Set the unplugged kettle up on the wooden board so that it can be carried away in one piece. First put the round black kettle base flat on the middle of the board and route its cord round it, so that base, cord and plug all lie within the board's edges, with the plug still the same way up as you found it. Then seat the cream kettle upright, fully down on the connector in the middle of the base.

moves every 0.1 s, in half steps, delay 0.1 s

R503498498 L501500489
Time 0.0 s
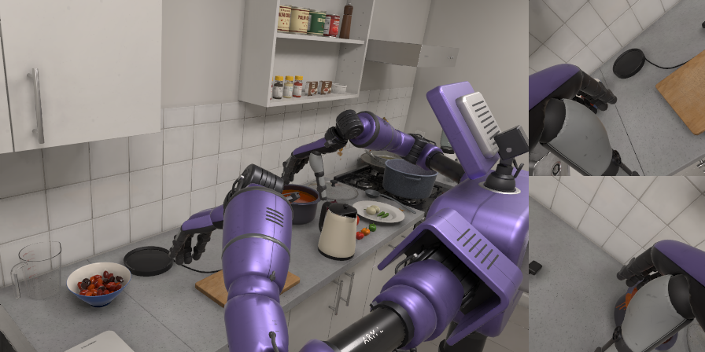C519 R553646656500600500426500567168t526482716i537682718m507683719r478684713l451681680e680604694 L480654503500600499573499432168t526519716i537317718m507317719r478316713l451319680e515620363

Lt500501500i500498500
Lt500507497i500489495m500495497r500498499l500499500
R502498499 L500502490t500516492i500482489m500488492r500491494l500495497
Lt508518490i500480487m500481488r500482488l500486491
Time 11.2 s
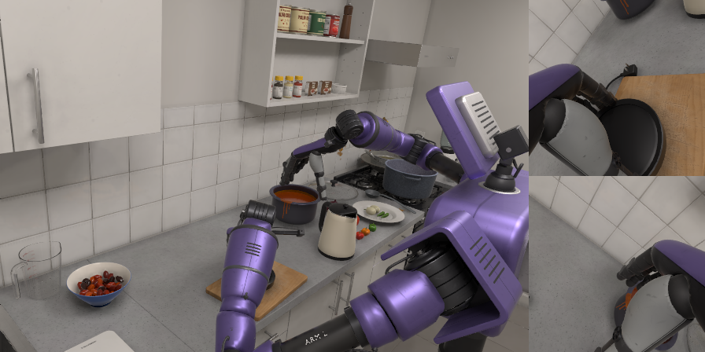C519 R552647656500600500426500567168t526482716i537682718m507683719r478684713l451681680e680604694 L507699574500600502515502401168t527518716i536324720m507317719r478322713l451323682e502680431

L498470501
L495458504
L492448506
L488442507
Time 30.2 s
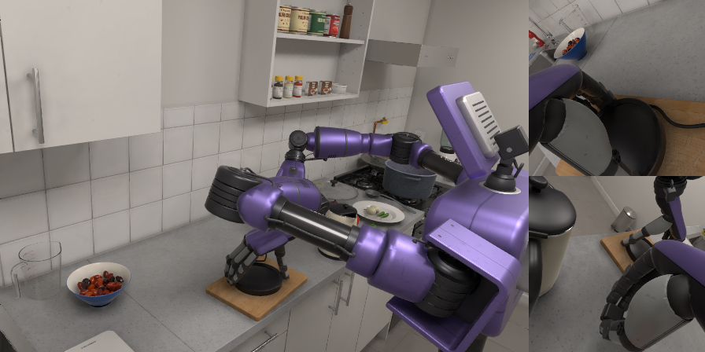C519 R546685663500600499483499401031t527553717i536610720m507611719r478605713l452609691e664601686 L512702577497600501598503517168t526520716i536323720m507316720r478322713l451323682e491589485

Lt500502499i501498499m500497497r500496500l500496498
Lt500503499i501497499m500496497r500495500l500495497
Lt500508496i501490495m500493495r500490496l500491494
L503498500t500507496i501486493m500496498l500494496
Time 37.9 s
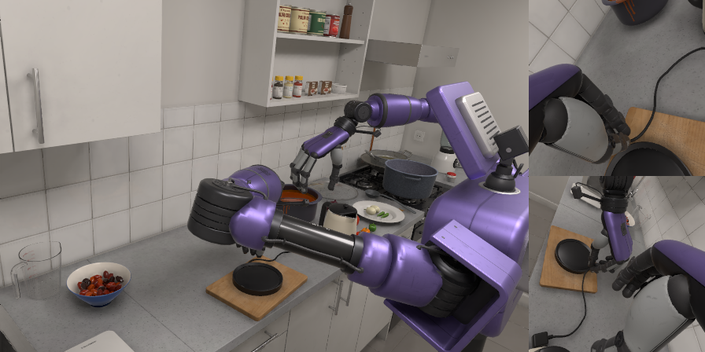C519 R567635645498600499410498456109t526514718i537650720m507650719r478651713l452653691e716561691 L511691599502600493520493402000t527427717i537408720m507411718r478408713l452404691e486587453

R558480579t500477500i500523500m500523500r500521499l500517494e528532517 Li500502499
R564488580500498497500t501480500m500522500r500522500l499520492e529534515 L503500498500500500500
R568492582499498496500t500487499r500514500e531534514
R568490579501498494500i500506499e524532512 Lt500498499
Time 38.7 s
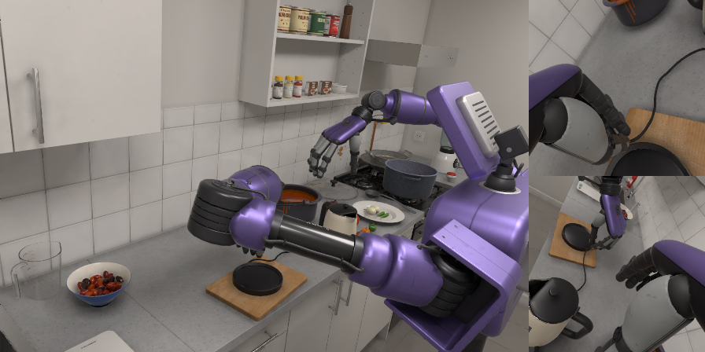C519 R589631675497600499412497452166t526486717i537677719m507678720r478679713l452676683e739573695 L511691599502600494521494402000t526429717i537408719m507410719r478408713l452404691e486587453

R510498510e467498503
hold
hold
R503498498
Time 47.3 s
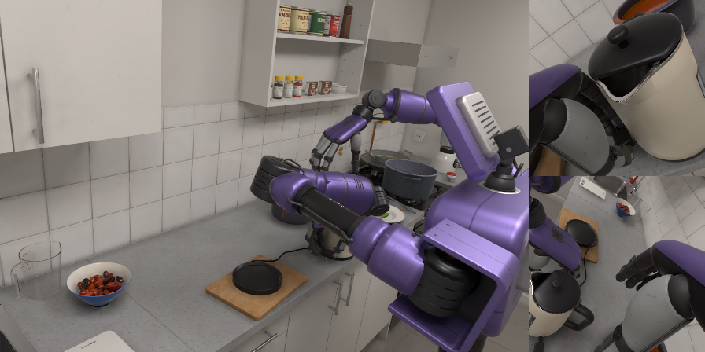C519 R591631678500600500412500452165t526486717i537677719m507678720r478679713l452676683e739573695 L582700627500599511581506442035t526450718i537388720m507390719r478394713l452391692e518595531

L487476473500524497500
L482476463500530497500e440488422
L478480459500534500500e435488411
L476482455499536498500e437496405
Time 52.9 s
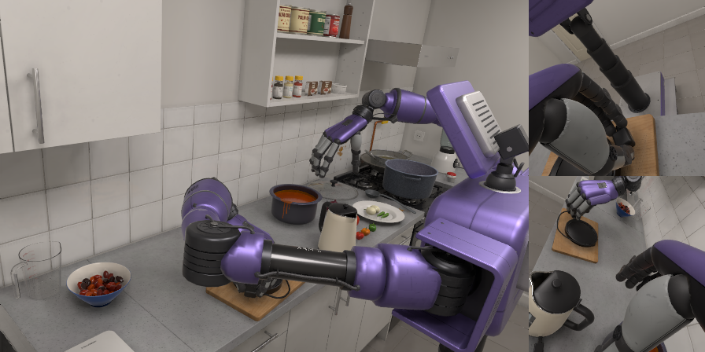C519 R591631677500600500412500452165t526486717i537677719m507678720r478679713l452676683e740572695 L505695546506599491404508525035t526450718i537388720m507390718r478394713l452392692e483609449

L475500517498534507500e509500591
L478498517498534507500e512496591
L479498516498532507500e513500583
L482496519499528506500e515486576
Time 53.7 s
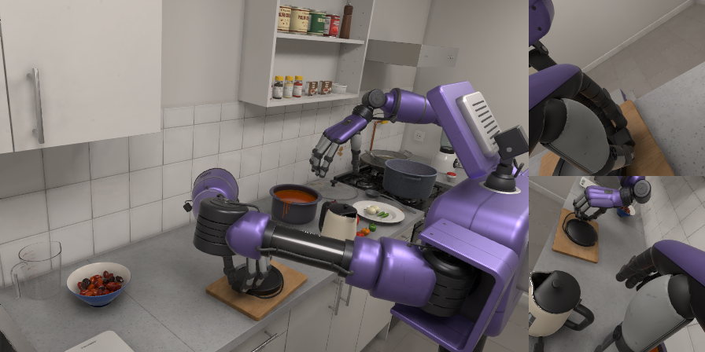C519 R591631677500600500412500452165t526486717i537677719m507678720r478679713l452676683e739572695 L495696553500599489423507563035t526450718i537388720m507390718r478394713l452392692e486603473

L500498500500504503500
hold
hold
hold
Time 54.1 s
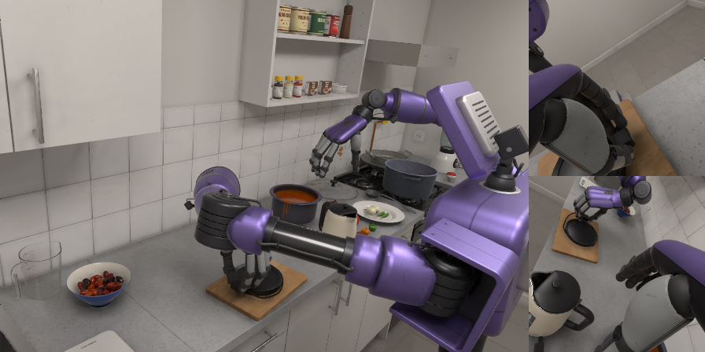C519 R591631677500600500412500452165t526486717i537677719m507678720r478679713l452676683e739572695 L495696553499599489424506564035t526450718i537388720m507390718r478394713l452392692e486602474

Le507502530
L500500497e509496531
L502500499e509496531
L502502499e509500531
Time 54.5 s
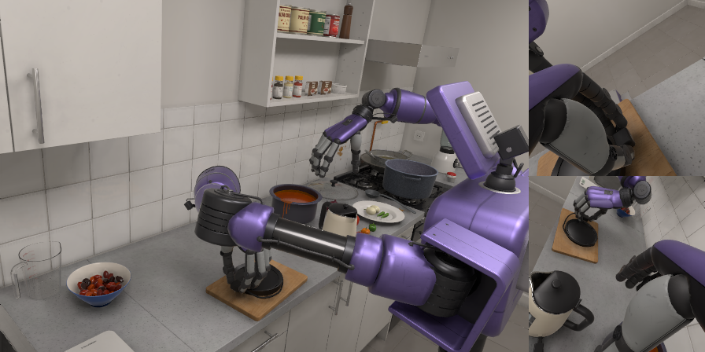C519 R592631677500600500412500452165t526486717i537677719m507678720r478679713l452676683e739573695 L495696553499599489424506564035t526450718i537388720m507390718r478394713l452392692e487599474

Le508502534
L502502496t500488498i499508498m500505499
Lt500496499i500503499m500502499
Lt500501500i500499500m500499500r500499500l500499500
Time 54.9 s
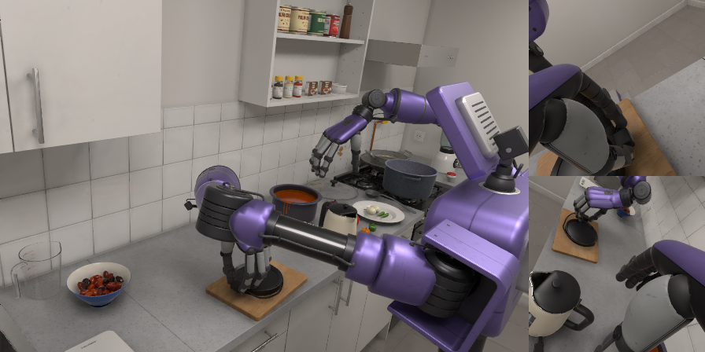C519 R591631678500600500412500452165t526486717i537677719m507678720r478679713l452676683e739573695 L495696553498599489424506564035t526451718i537388720m507390718r478394713l452392692e487597475

Lt500502500i500498500m500497500r500497500l500497500
Lt500503500i500496500m500496500r500496500l500496500
Lt500504500i500496500m500495500r500495500l500495500
Lt500506500i500491500m500490501r500487500l500486500
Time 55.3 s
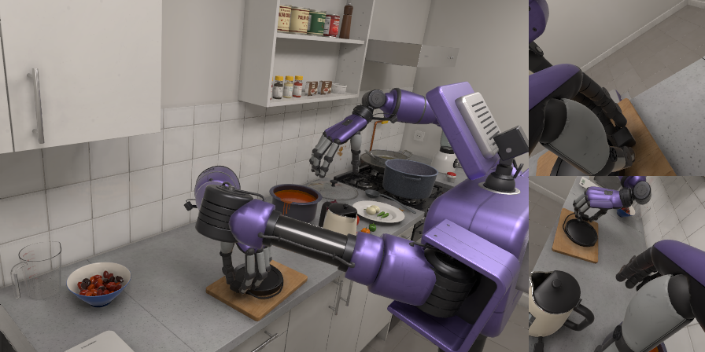C519 R591631677500600500412500452165t526486717i537677719m507678720r478679713l452676683e739573695 L495697553499599489424506564042t526454718i537384720m507388718r478391713l452388692e487597475

Lt500504500i500492499m500489502r500488500l500487500
Li500496499m500493501
Lt500499500i500501500m500499501
Lm500502500
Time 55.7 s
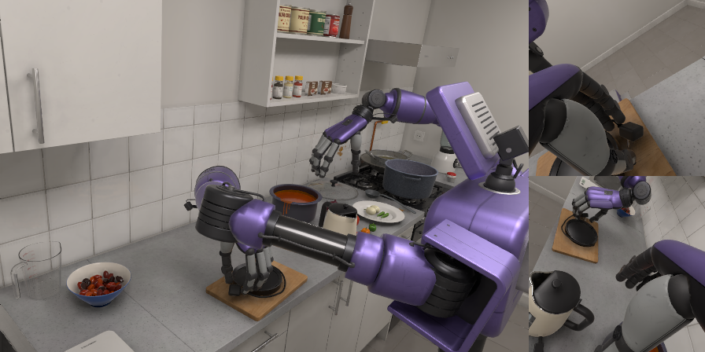C519 R591631677500600500412500452165t526486717i537677719m507678720r478679713l452676683e739573695 L495697553499599489424506565055t526458718i537376719m507377719r478378713l452375692e487598475

hold
Li500502500
hold
Li499501499
Li499501499
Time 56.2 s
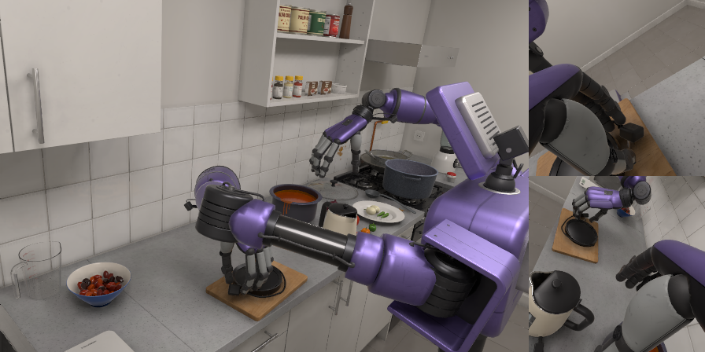C519 R591631677500600500412500452165t526486717i537677719m507678720r478679713l452676683e739573695 L495697553499599489424506565052t526457718i537379720m507378719r478378713l452374692e487597475

hold
hold
L502498496504496499500t500504500i501496501m500496500r500496500l500496500
L500498493508492497500
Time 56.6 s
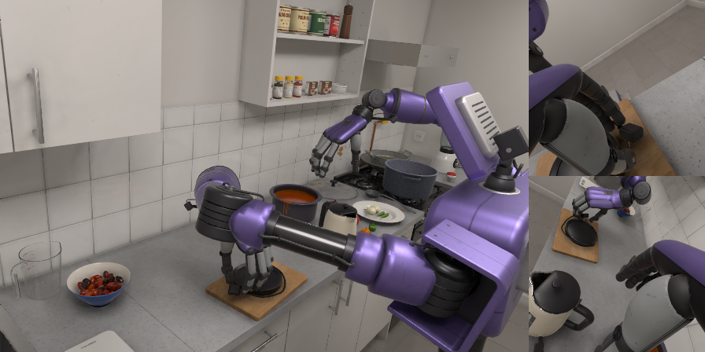C519 R591631677500600500412500452165t526486717i537677719m507678720r478679713l452676683e739573695 L495697553499599489424506564052t526457718i536379719m507378719r478378713l452374692e487597475

L496498488515486493500i500496500m500497500
L493498485520482490500
L494498482523480487500
L494498482526478488500e489526433
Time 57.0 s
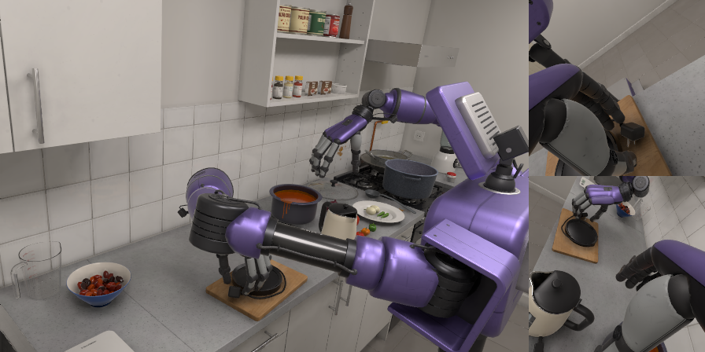C519 R591631677500600500412500452165t526486717i537677719m507678720r478679713l452676683e739573695 L494697552503600501417502556060t526461718i536375719m507375719r478374713l452371692e485599464

L494500482527476487500e491528429
L494500479526478485500
L494502479526478485500
L495506481525478486500
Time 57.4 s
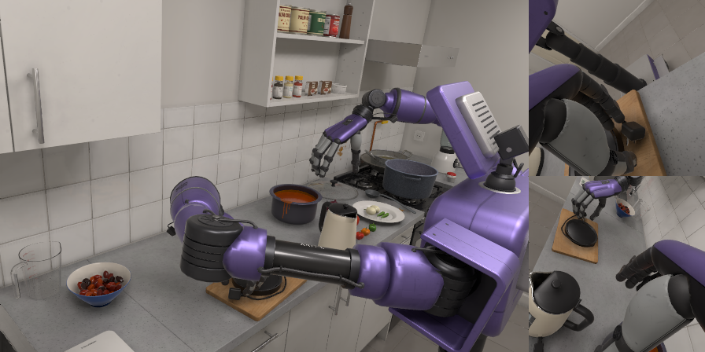C519 R591631677500600500412500452165t526486717i537677719m507678720r478679713l452676683e739572695 L493696550509597521409500541060t526461718i536375719m507375719r478374713l452371692e483602443

L497504482525478486500
L498504481526480488500
L500506480526480488500e510534437
L500508480526478488500i501501501e513532437
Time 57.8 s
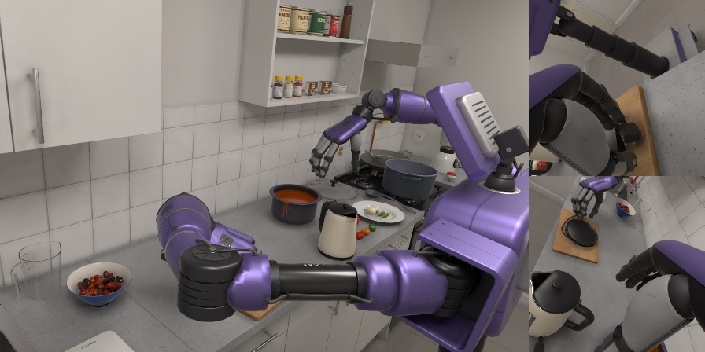C519 R591631677500600500412500452165t526486717i537677719m507678720r478679713l452676683e739573695 L493697548512591541403501525060t526461718i536375719m507375719r478374713l452371692e485609422

L498508481526480488500e515534441
L499508483524482489500e513534455
L500504487518486491500
L501506492512492493500
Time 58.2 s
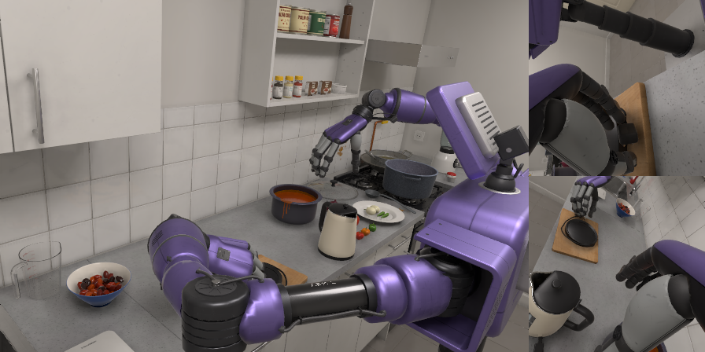C519 R591631677500600500412500452165t526486717i537677719m507678720r478679713l452676683e739573695 L493698545510581557401506510060t526461718i537375720m507375719r478374713l452371692e490614403

Li500500499
L502502499502500499500
L502500499
hold
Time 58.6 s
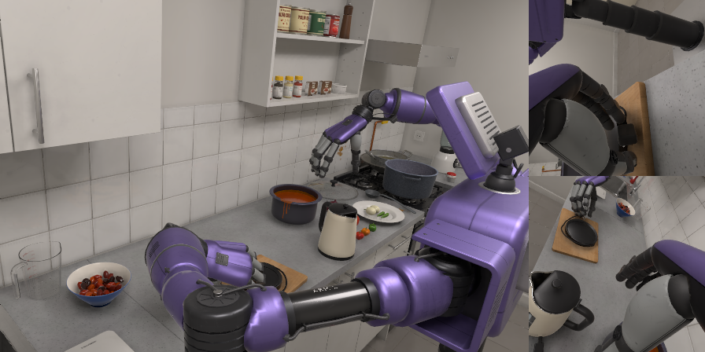C519 R591631677500600500412500452165t526486717i537677719m507678720r478679713l452676683e739573695 L493698545511579561401508508060t526461718i537375719m507375719r478374713l452371692e492616399

hold
hold
L502500496501498502500i499500500
L504500492504498505500
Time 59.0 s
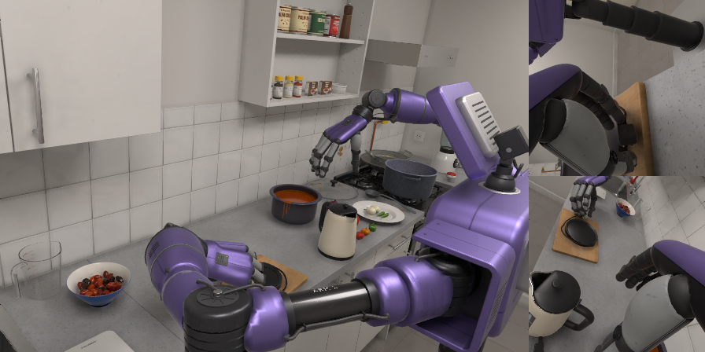C519 R591631677500600500412500452165t526486717i537677719m507678720r478679713l452676683e739573695 L493698545511579561401508508060t526461718i537375719m507375719r478374713l452371692e492616399

L506498488508498507500
L505498486510498507500i500499501
L506500485510496507500
L506502485510496507500
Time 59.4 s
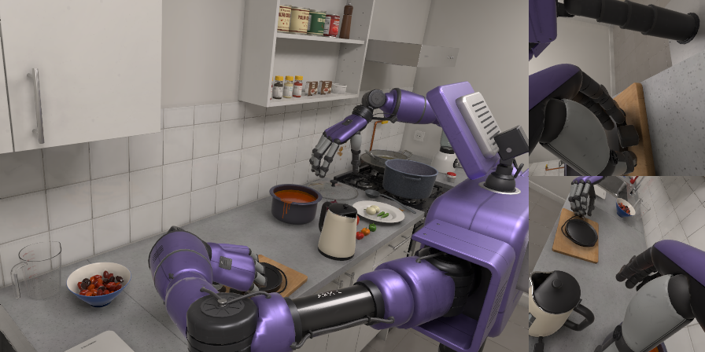C519 R591631677500600500412500452165t526486717i537677719m507678720r478679713l452676683e739573695 L493698543506576565400502506060t526461718i536375719m507375719r478374713l452371692e494617393

L506504488510498507500i501499500
L507504490512498506500
L507504492512498506500
L504506492510498507500
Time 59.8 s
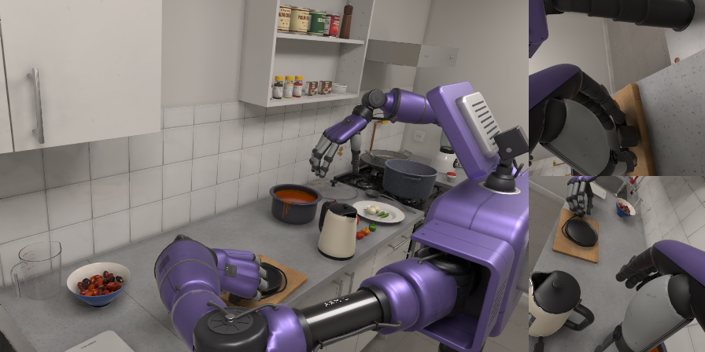C519 R591631677500600500412500452165t526486717i537677719m507678720r478679713l452676683e739573695 L494699542499570571400496503060t526461718i537375719m507375719r478374713l452371692e498618385

L504508495510498507500
L503508498510498507500
L503508500508498507500
L501508502
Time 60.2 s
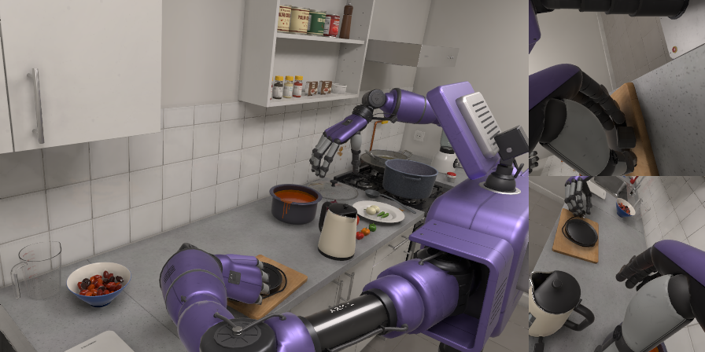C519 R591631677500600500412500452165t526486717i537677719m507678720r478679713l452676683e739573695 L494699541494564577400490500060t526461718i536376719m507375719r478374713l452371692e502619379

L501506502501500502500
L501506502501500502500
Li501498501
Li501497501
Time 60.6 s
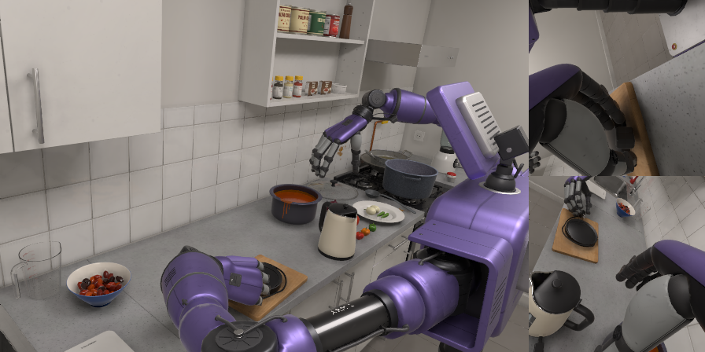C519 R591631677500600500412500452165t526486717i537677719m507678720r478679713l452676683e739573695 L494699541493563578400490500059t526461718i536376719m507375719r478374713l452371692e503619378

Li502497501
Lt500498500i501499501r500503500l500503500
L502504499506502501500i501500500m500502500r500501500l500501500
L502502496510504500500t500496500i501503500m500505500r500504500l500503500
L499504496513504500500t501496499i500502499m500502499r500506500l500506500
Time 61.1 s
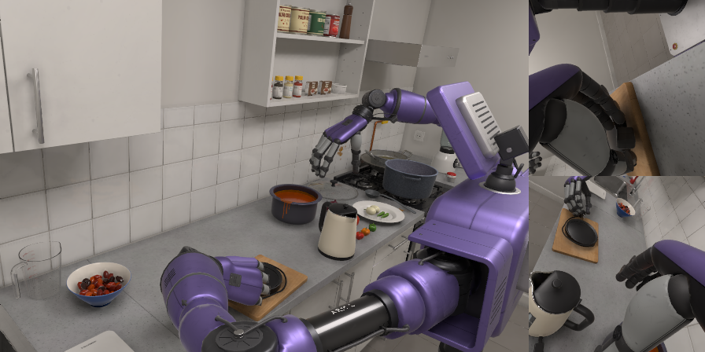C519 R592631677500600500412500452165t526486717i537677719m507678720r478679713l452676683e739573695 L494699541494562579400490500057t526460718i537377719m507375719r478376713l452372692e503619377

L499504496514502499500t501491498i500505499m500502499
L499502496513502500500t500497500i500503500m500503500r500502500l500502500
L499500498508500501500t500499501r500501500l500501500
Lt500504501i500503501m500503501
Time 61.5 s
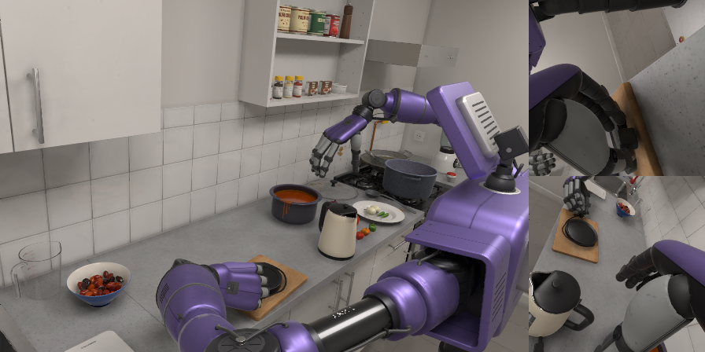C519 R591631677500600500412500452165t526486717i537677719m507678720r478679713l452676683e739573695 L495699541497553584400492502048t527454717i537379719m507379719r478381713l451378692e505621375

Lt500495499i500503500m500501500r500503500l500504500
Lt501489498i500506499m500502499r500504500l500504499
Lt501483497i500508498m500504499
Lt501483497i500509498m500504499r500502500l500502500
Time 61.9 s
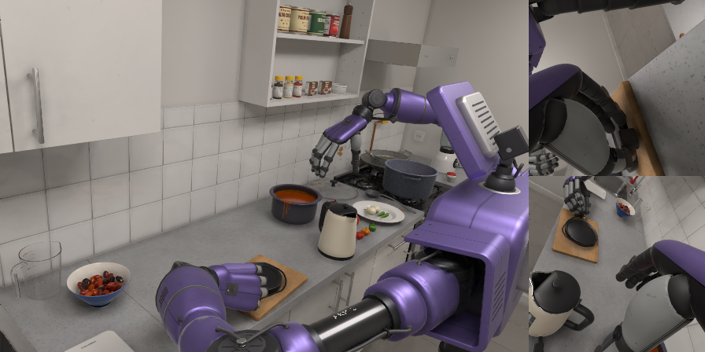C519 R591631677500600500412500452165t526486717i537677719m507678720r478679713l452676683e739573695 L494699541497552585400491502045t526453717i537381720m507382719r478384713l451381691e505621375

L503500498t501488497r500501500
Lt501488497i500508498m500503499r500503500l500503500
Li500509498
Lm500502500
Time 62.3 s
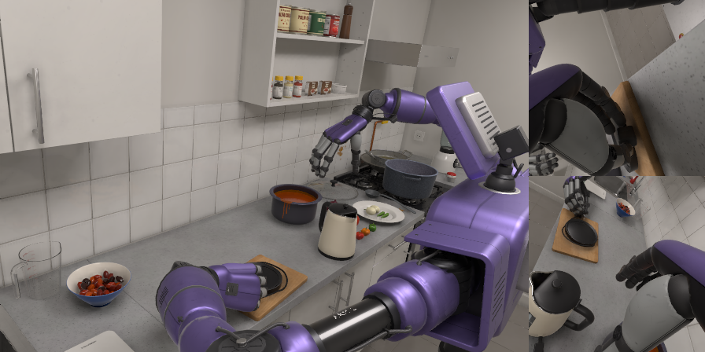C519 R591631677500600500412500452165t526486717i537677719m507678720r478679713l452676683e739573695 L494699541497552585400491502034t526445716i537383719m507386718r478387713l451383691e505621375

Lt502489497r500501500
Lt503488497i499510498m500501500l500501500
Lr500501500
L502496499497500500500
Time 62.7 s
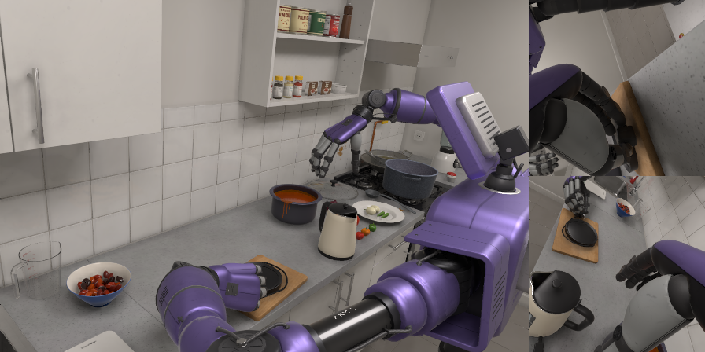C519 R591631677500600500412500452165t526486717i537677719m507678720r478679713l452676683e739573695 L494699541497552585400491501033t525445716i537383719m507389718r478389713l451385691e505621375

L501492502490500497500
L502486506485498497500
L502482509479496496500e468486550
L502478509474496492500
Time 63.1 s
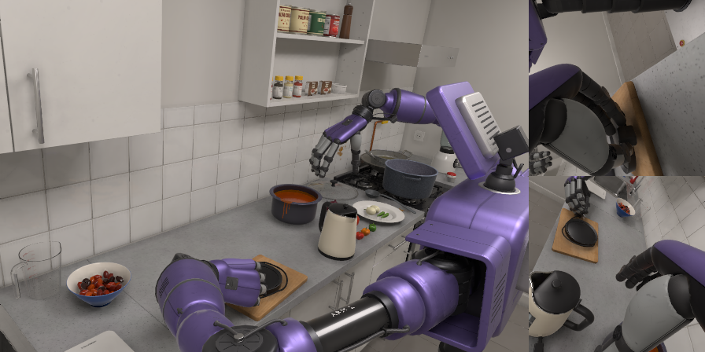C519 R591631677500600500412500452165t526486717i537677719m507678720r478679713l452676683e739573695 L494698542497561579400494501032t526445716i537383720m507389718r478390713l451386691e502619378

L500476510471496492500
L500480513468496491500
L501482514467498493500
L502482516468500494500
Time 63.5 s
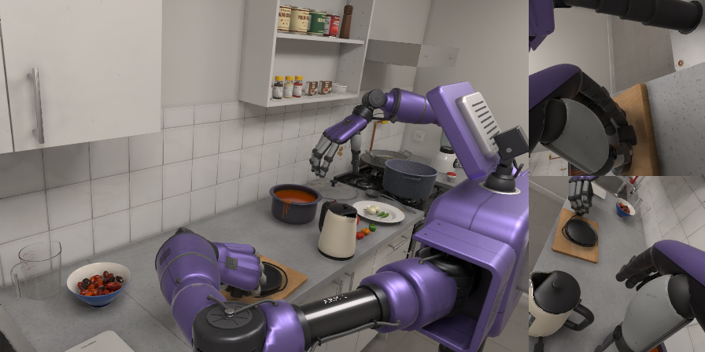C519 R591631677500600500412500452165t526486717i537677719m507678720r478679713l452676683e739573695 L494695543500576565400501500032t526444716i537383720m507389718r478390713l451386691e498616386

L501484517469500496500
L501486517469500496500
L501488514469500496500i500512497m500501500l501501500
L502488516468500497500e467476611
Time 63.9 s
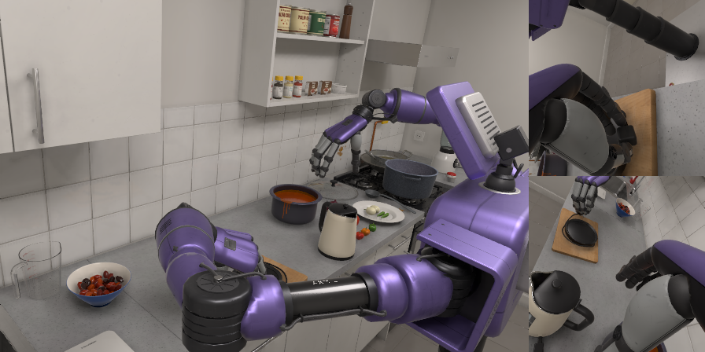C519 R591631677500600500412500452165t526486717i537677719m507678720r478679713l452676683e740573695 L494693545505590544400506500032t526444716i537383720m507389718r478390713l451386691e490612403

L503490518468500497500e471476617
L502488519469500499500e477476615
L502492516467502500500
L503494518467502500500
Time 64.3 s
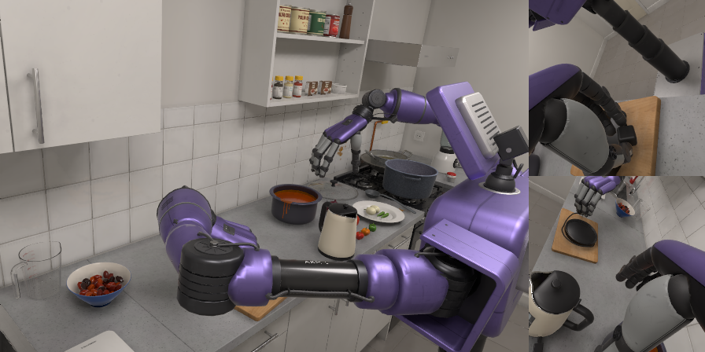C519 R591631677500600500412500452165t526486717i537677719m507678720r478679713l452676683e740573695 L494692547509597521400510499032t526444716i538383720m507390718r478390713l452387691e485606422

L505492519468502501500
L506494518468504504500
L506498518468506504500
L506500518468506504500e507494631
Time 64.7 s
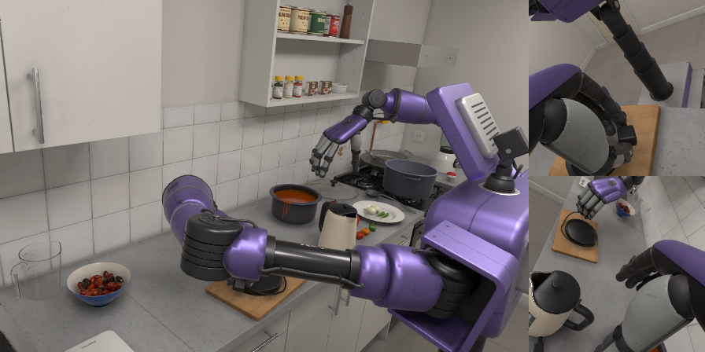C519 R591631677500600500412500452165t526486717i537677719m507678720r478679713l452676683e739573695 L495691549511599495401511500032t526444716i538383720m507390718r478390713l452387691e483602443

L506500518469506506500e513494629
L507500515474506505500
L507502510479506506500
L506500508485504507500
